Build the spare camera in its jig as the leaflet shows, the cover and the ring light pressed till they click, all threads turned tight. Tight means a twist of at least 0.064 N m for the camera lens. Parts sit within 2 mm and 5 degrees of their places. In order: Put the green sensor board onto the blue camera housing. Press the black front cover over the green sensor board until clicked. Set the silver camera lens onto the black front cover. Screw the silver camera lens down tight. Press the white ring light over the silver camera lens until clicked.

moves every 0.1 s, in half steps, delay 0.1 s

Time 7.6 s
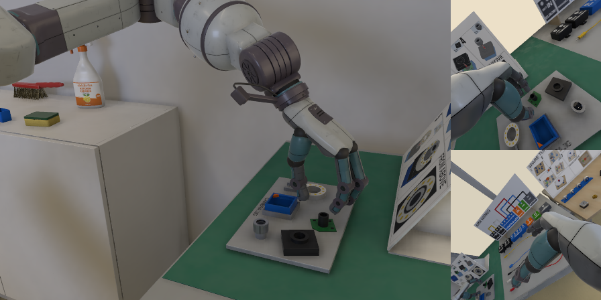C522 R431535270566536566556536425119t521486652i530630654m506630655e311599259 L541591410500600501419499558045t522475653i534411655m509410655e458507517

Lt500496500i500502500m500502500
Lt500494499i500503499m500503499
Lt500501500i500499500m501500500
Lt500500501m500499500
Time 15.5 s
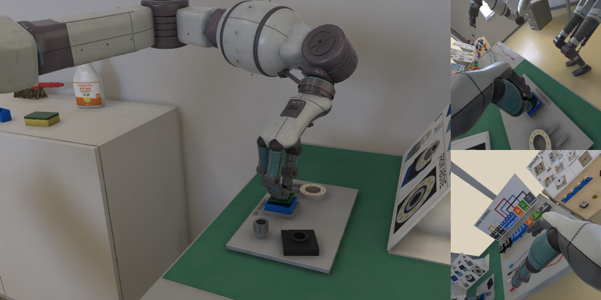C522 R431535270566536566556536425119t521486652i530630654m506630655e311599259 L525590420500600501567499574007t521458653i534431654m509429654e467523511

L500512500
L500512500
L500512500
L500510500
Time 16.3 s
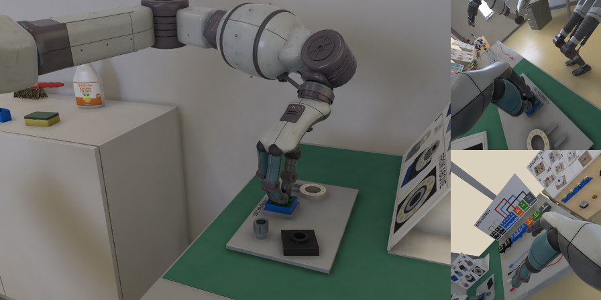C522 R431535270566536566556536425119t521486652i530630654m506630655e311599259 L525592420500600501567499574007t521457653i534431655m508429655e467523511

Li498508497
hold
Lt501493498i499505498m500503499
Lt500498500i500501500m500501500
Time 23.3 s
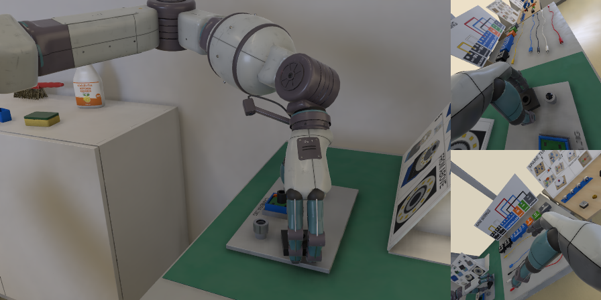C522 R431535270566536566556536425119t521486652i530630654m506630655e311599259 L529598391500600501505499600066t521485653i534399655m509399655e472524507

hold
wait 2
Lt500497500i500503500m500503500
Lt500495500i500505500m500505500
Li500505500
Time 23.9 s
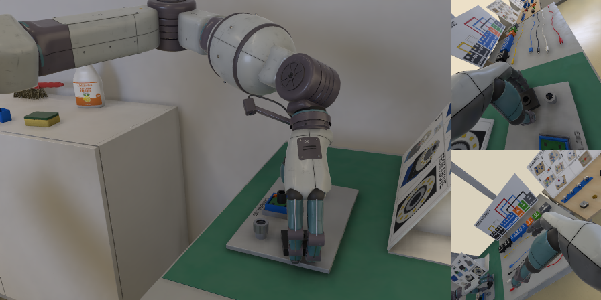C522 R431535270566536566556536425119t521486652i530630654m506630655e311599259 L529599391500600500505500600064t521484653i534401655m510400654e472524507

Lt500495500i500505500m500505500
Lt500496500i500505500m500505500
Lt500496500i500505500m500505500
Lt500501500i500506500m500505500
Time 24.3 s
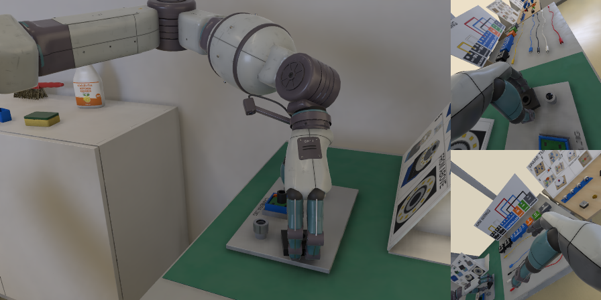C522 R431535270566536566556536425119t521486652i530630654m506630655e311599259 L529598391500600500505500600054t521480653i534406655m509406654e472524507

Lt500498500i500501500m499500500
Lt501493499i500502499m499501499
Lt501488499i500502499m500502499
L500498500
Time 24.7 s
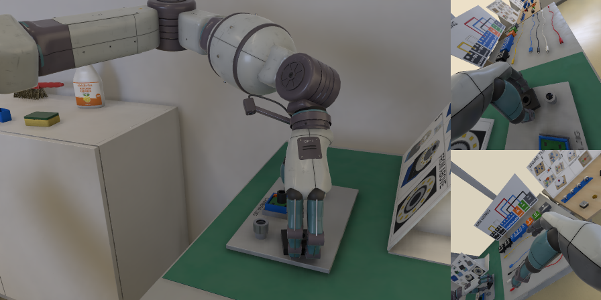C522 R431535270566536566556536425119t521486652i530630654m506630655e311599259 L529598391500600500505500600052t521480653i534408655m509407654e472524507

L500492500i499505499m500505499
L500482500i499506500
L500470500
L499458504500502500500
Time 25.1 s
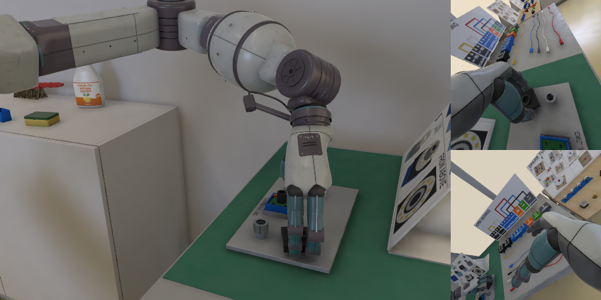C522 R431535270566536566556536425119t521486652i530630654m506630655e311599259 L529596391500600500505500600051t521478653i534408655m509407654e471523507

L498452516500508500500
L495456536500514500500
L493472560500524500500
L489490577500530500500
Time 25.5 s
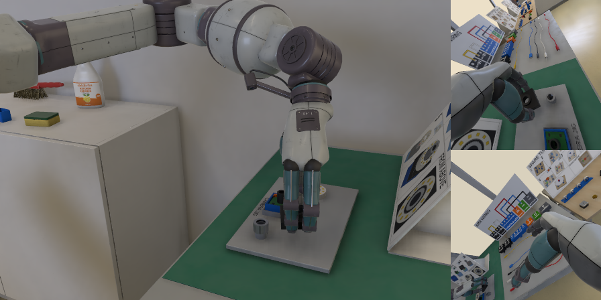C522 R431535270566536566556536425119t521486652i530630654m506630655e311599259 L528588396501600500512500599051t521479653i534408655m509408654e469522509

L488500589502534501500
L489502587502534501500
L492502577502532501500
L493504560500524503500
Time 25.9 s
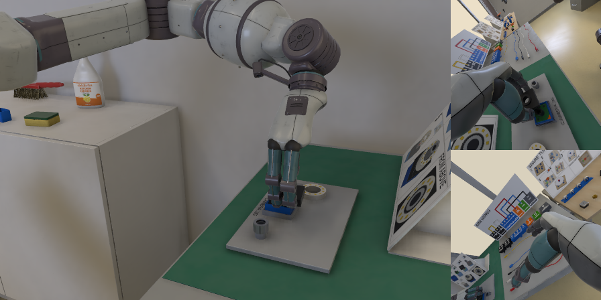C522 R431535270566536566556536425119t521486652i530630654m506630655e311599259 L526587412501600500534500594051t521479653i534408655m509408654e463518514

L494510538502516501500
L497512520502508501500
L500510507
L500504503
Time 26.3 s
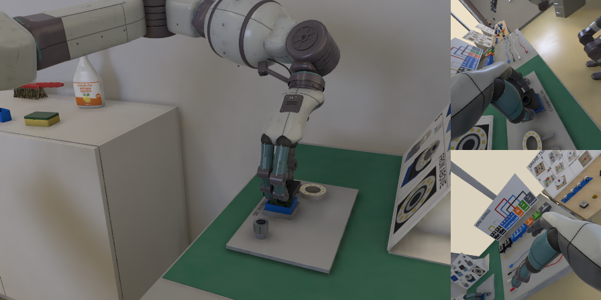C522 R431535270566536566556536425119t521486652i530630654m506630655e311599259 L525589419501600500543500590051t521479653i534408655m509408654e461517516

L500500500502500501500
hold
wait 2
Lt499490498
hold
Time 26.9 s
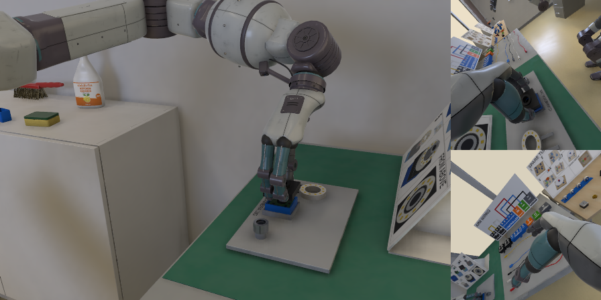C522 R431535270566536566556536425119t521486652i530630654m506630655e311599259 L525589420500600501543499590051t521479653i534408655m509408654e462517516

hold
hold
L500502500500502500500
L500504500
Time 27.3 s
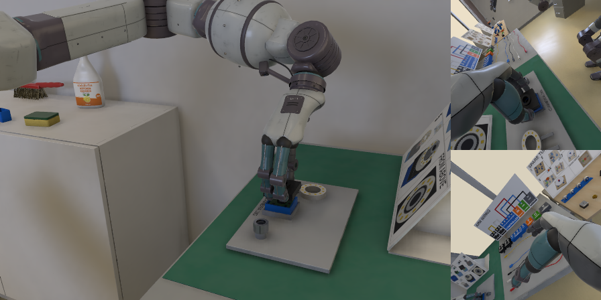C522 R431535270566536566556536425119t521486652i530630654m506630655e311599259 L525589419500600501543499590050t520479653i533408655m509408654e462517516

L500506500
L500508500t502490499i500505499
L500510500e503510500
L500512500
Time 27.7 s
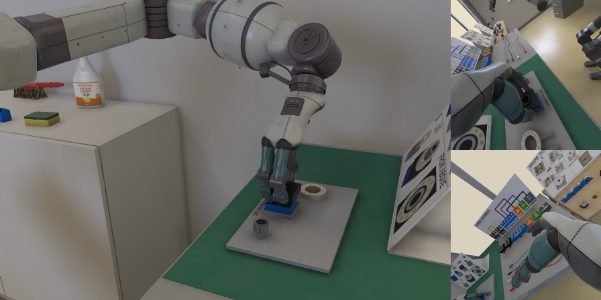C522 R431535270566536566556536425119t521486652i530630654m506630655e311599259 L525590419500600501544499590050t520479653i534408655m509408654e462517516

L500512500
L500512500
L500510500
L500512500
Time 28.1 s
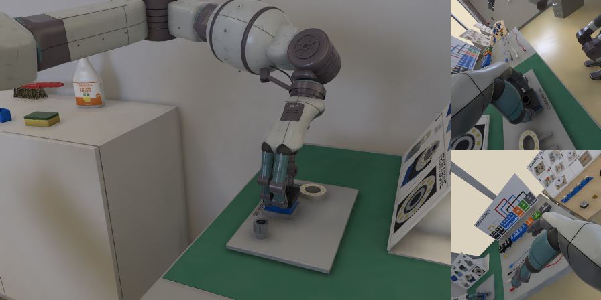C522 R431535270566536566556536425119t521486652i530630654m506630655e311599259 L525593419500600501544500590050t521479653i534408655m509408654e462518515

L500512500
L500510500
L500500500
hold
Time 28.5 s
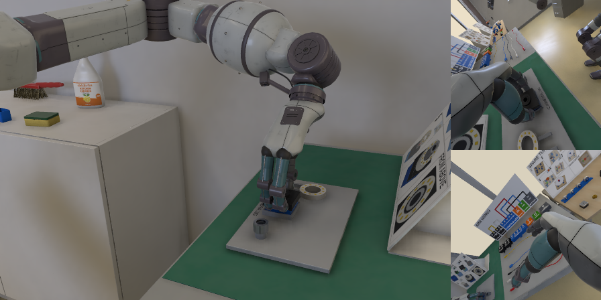C522 R431535270566536566556536425119t521486652i530630654m506630655e311599259 L525594419500600500544500590050t521479653i534408655m509408654e462518515

hold
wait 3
Lt501487499i499507499m500506499
L502506501t501477496i498511498m500510498
L502512501t502469493i498516496m500514496
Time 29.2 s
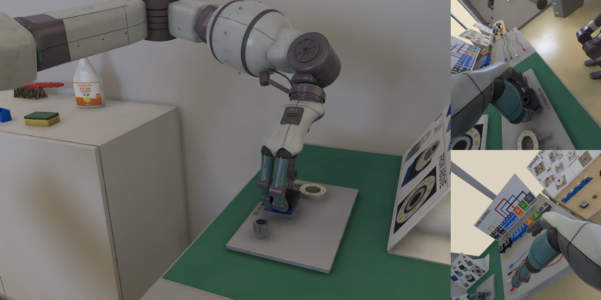C522 R431535270566536566556536425119t521486652i530630654m506630655e311599259 L525594419500600501544500590050t521479653i534408655m509408654e462518515

L500516500t502469493
L500518500t503468493i499517497m499515496
L502518501
L502520501
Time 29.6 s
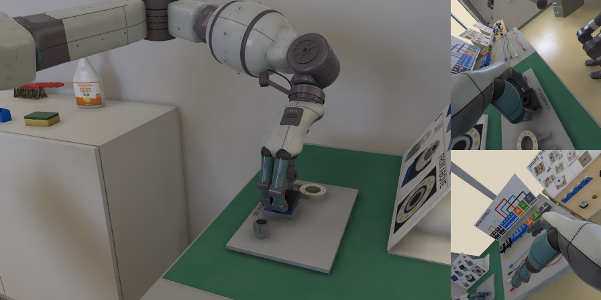C522 R431535270566536566556536425119t521486652i530630654m506630655e311599259 L525594419500600500544500590049t521478653i534409654m509409654e462518515

hold
L502522501
hold
L502522501
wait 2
L503502500t501484498i499508499m500508499
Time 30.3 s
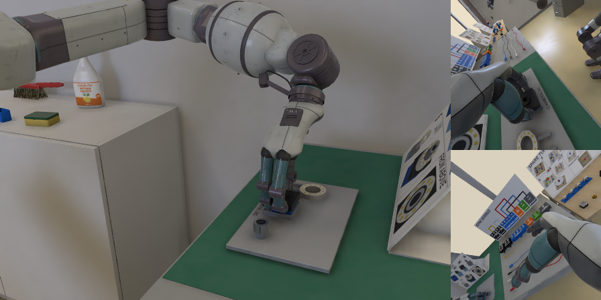C522 R431535270566536566556536425119t521486652i530630654m506630655e311599259 L525594419500600500544500590049t521478653i534409655m509409654e462518515

L502502501t501500500i500501500m500501500
Lt500501500i500499500m500500499
L499502502m500499500
L500496500t499500500i500499500m500499500
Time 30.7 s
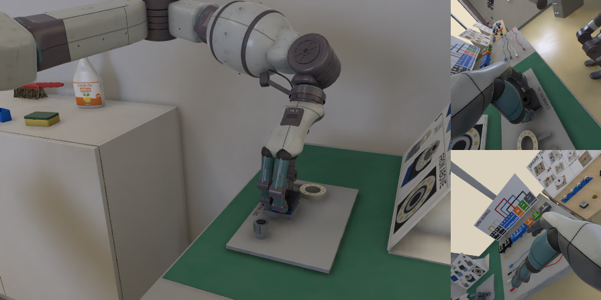C522 R431535270566536566556536425119t521486652i530630654m506630655e311599259 L525594419500600501544500590052t521480653i534407655m510407654e462518515

L500486500t500501500m500499500
L498472493500494500500t500504500i500495500m500495500
L492462484500488500500t500507500i500491500m500492500
L486470475500478500500t500505500i500493500
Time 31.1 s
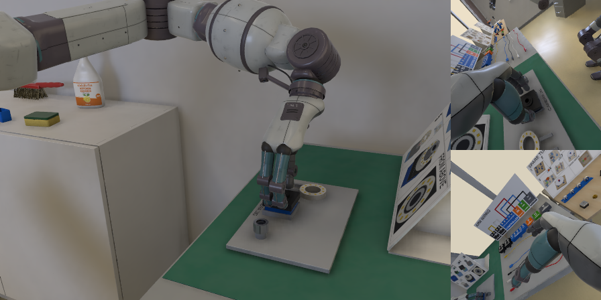C522 R431535270566536566556536425119t521486652i530630654m506630655e311599259 L525591419500600501542499591058t521482653i534404655m510404654e462518516

L483484467500472500500t501502500m499497500
L480496460498466499500
L480500457498464499500
L480500457498462499500t500499500
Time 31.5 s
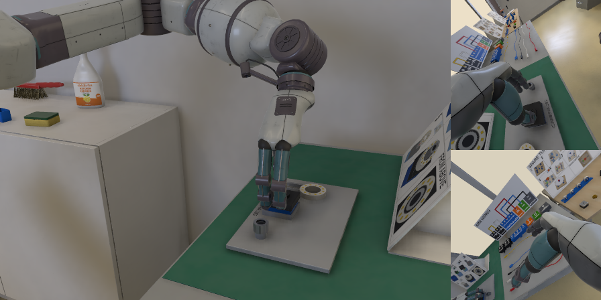C522 R431535270566536566556536425119t521486652i530630654m506630655e311599259 L522588412500600501523499597067t521486653i534399655m509399654e459515517

L479500459498464499500
L482502464498468499500
L486504472498474499500
L492508481497484500500
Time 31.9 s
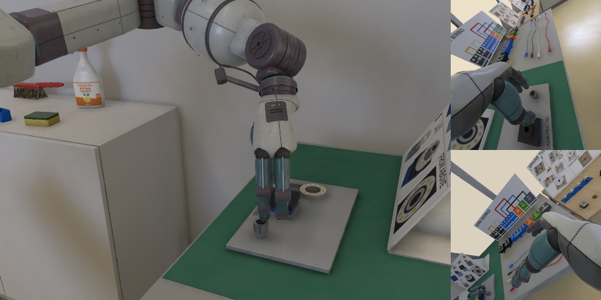C522 R431535270566536566556536425119t521486652i530630654m506630655e311599259 L518588404500600501499499600066t521485653i534399655m509399654e457511518

L494512488497490500500
hold
hold
hold
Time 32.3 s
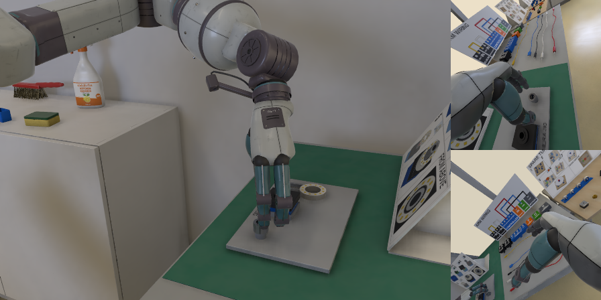C522 R431535270566536566556536425119t521486652i530630654m506630655e311599259 L517590402500600500493500600066t521485653i534399655m509399654e457510518

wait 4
L498502496t500496500i500503500m500503500
L493506492503500500500t500493500i500507500m500507500
L488512486t500490500i500510500m500509500
L486518482t500489500i500511500m500511500
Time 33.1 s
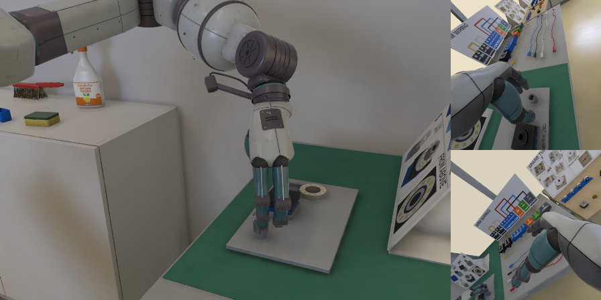C522 R431535270566536566556536425119t521486652i530630654m506630655e311599259 L516590401500600501493499600057t522480653i534404655m509404654e457510518

L488522483t500497500i499502500m500501500
L493526492t501488498i499506499m500505499
L498522499t500501500i500503500m500502500
L500514500t500498500m500504500
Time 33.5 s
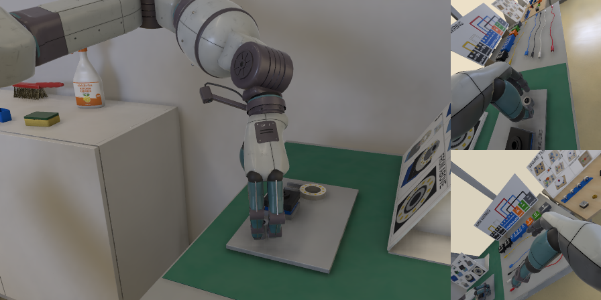C522 R431535270566536566556536425119t521486652i530630654m506630655e311599259 L514595399500600502493498600038t522470653i533412654m509411654e459510517

Lt500493499i500505499m500503499
Lt499500500i500500499m501500500
L500500500i500499500m500500501
hold
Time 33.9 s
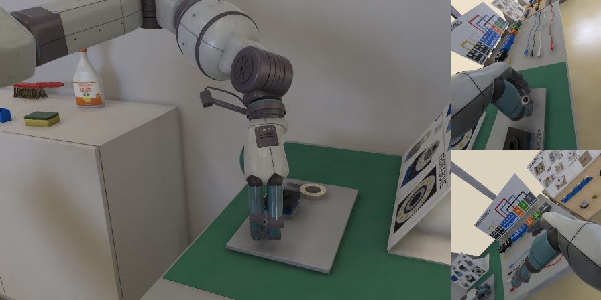C522 R431535270566536566556536425119t521486652i530630654m506630655e311599259 L514596399500600501493499600033t522468653i533415654m509413654e459511516

hold
Lt500497500i500502500m500503500
Lt500496500i500505500m500505500
Lt500496500m500505500
Lt500496500i500505500m500505500
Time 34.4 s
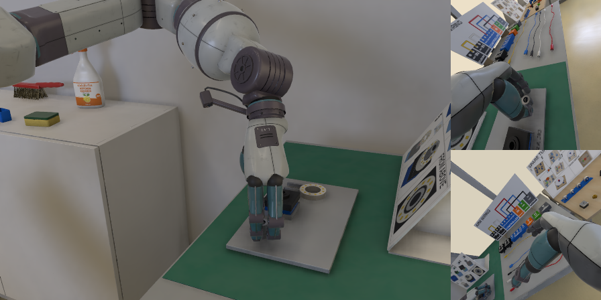C522 R431535270566536566556536425119t521486652i530630654m506630655e311599259 L514596399500600501493499600031t521468653i534417655m509417655e459511516

Li500505500m500505500
Lt500497500i500505500m500505500
Lt500497500i500505500m500505500
Lt500496500i500505500m500505500
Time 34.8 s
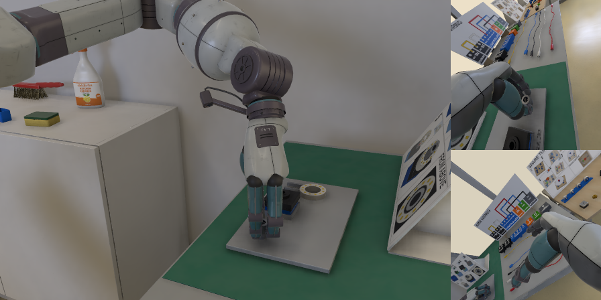C522 R431535270566536566556536425119t521486652i530630654m506630655e311599259 L514596399500600501493499600022t521465653i534423655m509423655e459511516

Lt500501500i500505500m500505500
Li500501500m500506500
Lt500497499i500502499m500501499
Lt501489498i499503499m500502498
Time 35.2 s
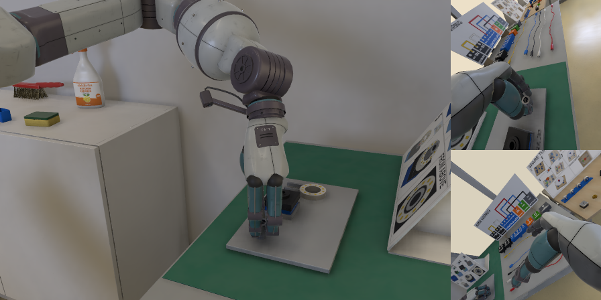C522 R431535270566536566556536425119t521486652i530630654m506630655e311599259 L514596398500600501493499600018t521466653i534426655m509428655e459511516

Lt501487498i499504499m500502498
Lt501489498i499505499
L500496500i499506498m500504498
L500492500499500502500e496506505
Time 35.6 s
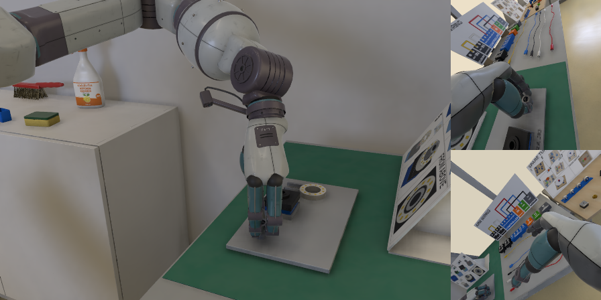C522 R431535270566536566556536425119t521486652i530630654m506630655e311599259 L514596399500600501493499600015t522462653i534426655m509427654e459511517

L500482500
L500470500
L502458504500496500500
L508450513500488500500
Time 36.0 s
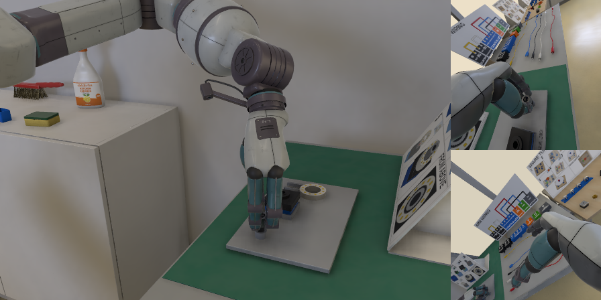C522 R431535270566536566556536425119t521486652i530630654m506630655e311599259 L514592399500600501493499600015t522462653i534426655m509427654e459511517

L516458532500476500500
L525476546500462500500
L531492561500450500500t500490497
L533498565500446500500t501489497i499506498m500505498
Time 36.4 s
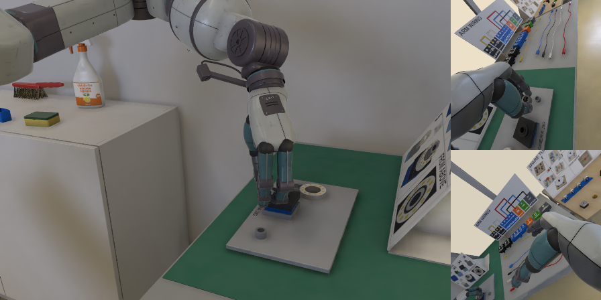C522 R431535270566536566556536425119t521486652i530630654m506630655e311599259 L518585405500600501473499596015t522462653i534426655m509427654e453506520

L533500563498448499500t501488497i499507498e454444511
L527502553500456497500t501486497m500506498e466456505
L523504540501466498500e477464500
L514506525501478498500t501487496e488474496
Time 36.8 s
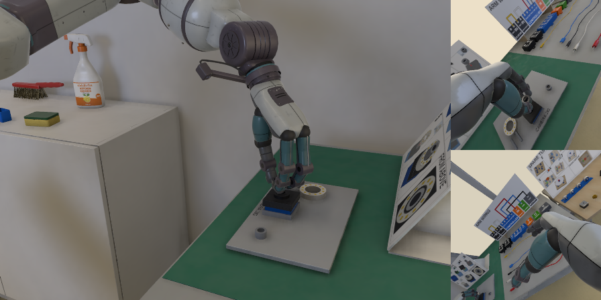C522 R431535270566536566556536425119t521486652i530630654m506630655e311599259 L524585417500600500443500582015t521461653i534426655m509427654e444495523

L508506513500488500500i498508497e495484496
L502504504t501492497i498506498m499504498
hold
Lt501491498
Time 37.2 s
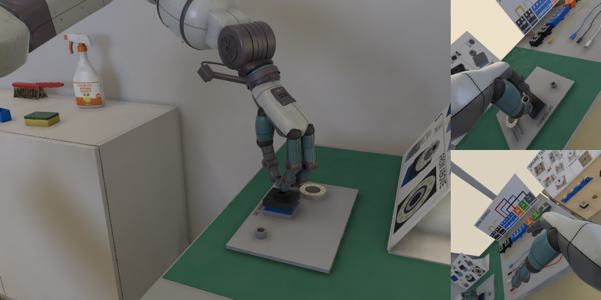C522 R431535270566536566556536425119t521486652i530630654m506630655e311599259 L525586419500600500437499577015t521462653i533426655m509427654e443492522

L500500500501500498500
hold
hold
hold
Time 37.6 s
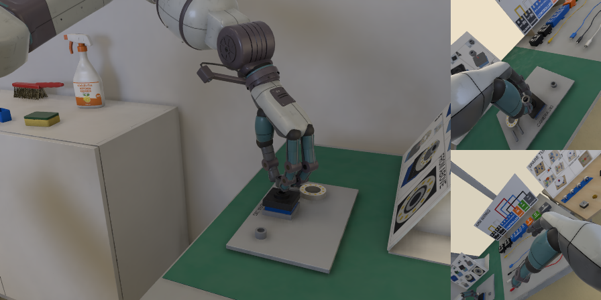C522 R431535270566536566556536425119t521486652i530630654m506630655e311599259 L526586419500600501437500577015t521462653i533426655m508427654e443491522

hold
L499502502
L498504503
L499508502
L499510502
L500512500
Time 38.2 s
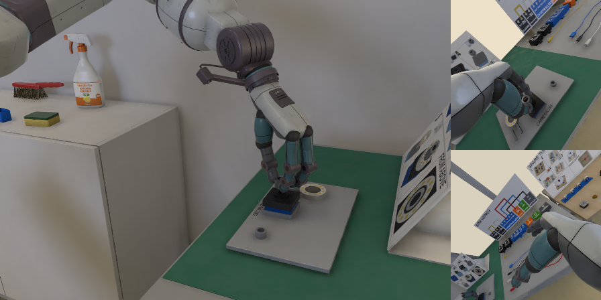C522 R431535270566536566556536425119t521486652i530630654m506630655e311599259 L525587420500600501437500577015t521462653i533426655m508427654e443491522

L500512500
L500512500
L500510500
hold
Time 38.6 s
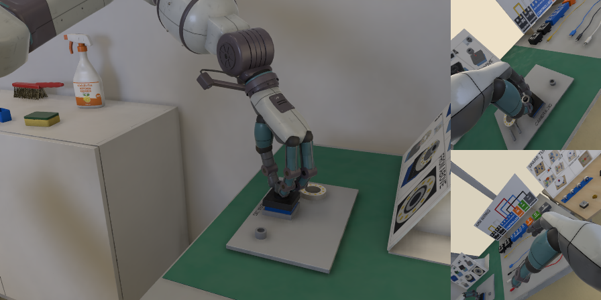C522 R431535270566536566556536425119t521486652i530630654m506630655e311599259 L525589420500600501437500577015t521462653i533426655m508427654e443491522

Lt501489497
Lt501487497i499507498m500504499
Lt501486496m500505498
L499506502500502500500
L499510502500516500500t501488497
L500512500502532501500m500504499
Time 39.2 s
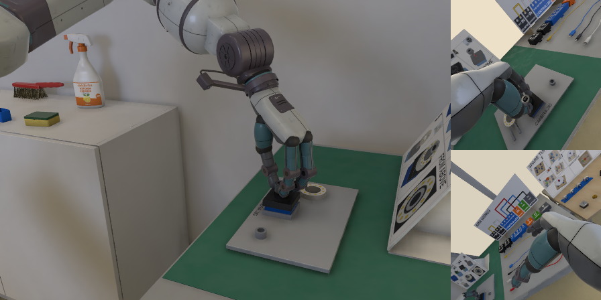C522 R431535270566536566556536425119t521486652i530630654m506630655e311599259 L525589420501600501437500578014t521461653i534426655m509427654e443492522

L502512501502548501500
L502510501502560501500
L500510500500566503500
L500510500500578503500t500489498
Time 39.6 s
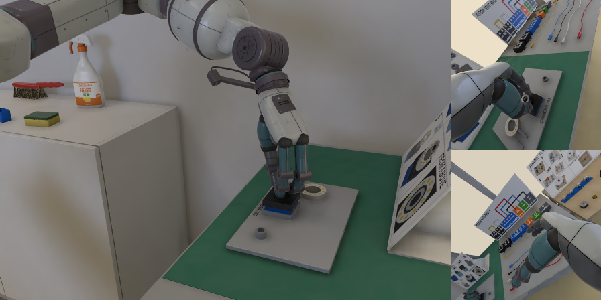C522 R431535270566536566556536425119t521486652i530630654m506630655e311599259 L525589420501600501467500595014t521461653i534426655m509427654e445502524

L500510500500590503500
L498510499502600501500t501490497
L498510499503606502500
L498510499503608502500
